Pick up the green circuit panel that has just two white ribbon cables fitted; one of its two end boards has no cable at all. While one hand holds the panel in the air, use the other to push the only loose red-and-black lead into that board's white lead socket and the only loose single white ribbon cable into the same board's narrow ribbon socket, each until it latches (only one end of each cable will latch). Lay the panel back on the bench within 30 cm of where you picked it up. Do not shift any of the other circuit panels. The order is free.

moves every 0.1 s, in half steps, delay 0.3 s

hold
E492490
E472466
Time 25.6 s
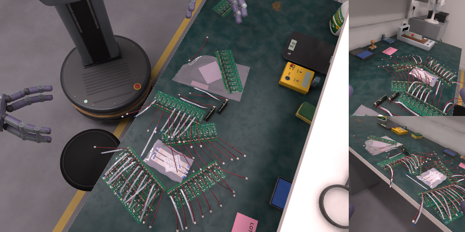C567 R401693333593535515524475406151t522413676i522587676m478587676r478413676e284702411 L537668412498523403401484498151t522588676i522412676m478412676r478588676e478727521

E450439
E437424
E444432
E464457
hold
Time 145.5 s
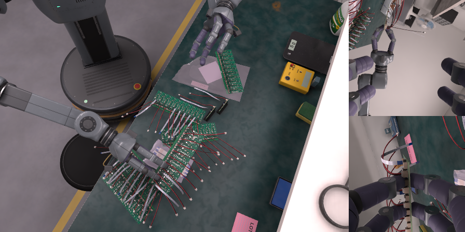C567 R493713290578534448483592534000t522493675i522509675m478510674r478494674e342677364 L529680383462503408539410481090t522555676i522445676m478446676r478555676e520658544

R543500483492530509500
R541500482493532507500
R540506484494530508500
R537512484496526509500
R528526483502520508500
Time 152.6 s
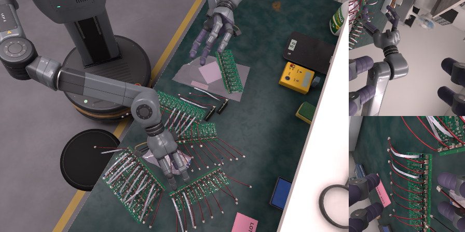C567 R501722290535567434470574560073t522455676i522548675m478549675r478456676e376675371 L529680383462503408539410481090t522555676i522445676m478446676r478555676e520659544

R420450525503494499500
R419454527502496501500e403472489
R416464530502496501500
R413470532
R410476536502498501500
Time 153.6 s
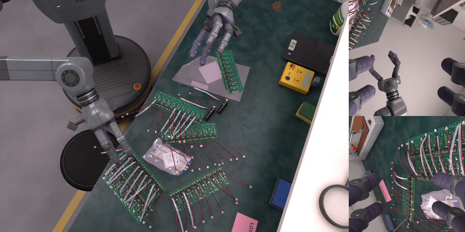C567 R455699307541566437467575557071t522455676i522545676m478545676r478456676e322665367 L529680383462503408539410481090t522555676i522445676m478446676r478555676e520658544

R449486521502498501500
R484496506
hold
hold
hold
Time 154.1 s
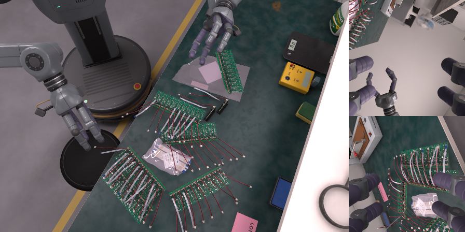C567 R439694314541567438465575557071t522455676i522545676m478545676r478456676e305664372 L529680383462503408539410481090t522555676i522445676m478446676r478555676e520659544

L499498502
hold
hold
hold
hold
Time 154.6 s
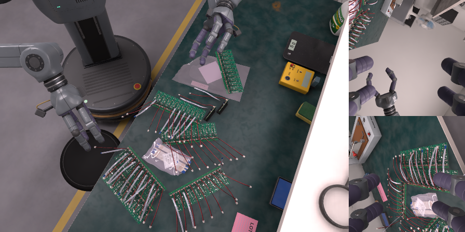C567 R439695313541567438465574557071t522455676i522545676m478545676r478456676e306663372 L529680383462503408539410481090t522555676i522445676m478446676r478555676e520659544

hold
hold
hold
hold
hold
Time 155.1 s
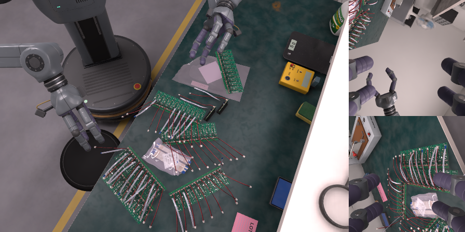C567 R439695313541567438465574557071t522455676i522545676m478545676r478456676e306663372 L529680383462503408539410481090t522555676i522445676m478446676r478555676e520659544

hold
hold
hold
hold
hold
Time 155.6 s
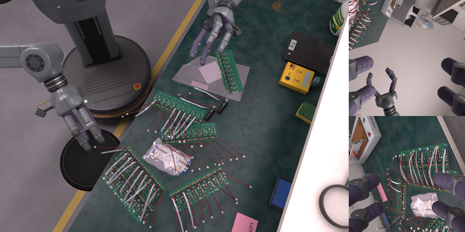C567 R439695313541567438465574557071t522455676i522545676m478545676r478456676e306663372 L529680383462503408539410481090t522555676i522445676m478446676r478555676e520659544

done
